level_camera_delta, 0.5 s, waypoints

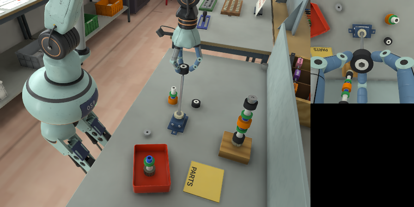R 106 456 742, 1 100 0, 74 -1 68, 38, tips 0 -27 147, 23 13 146, -23 13 147. Base. Camera 745, 1 65 76, 100 -1 0

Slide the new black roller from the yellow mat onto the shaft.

R500510500500500500485t500504499i496497500m505497498
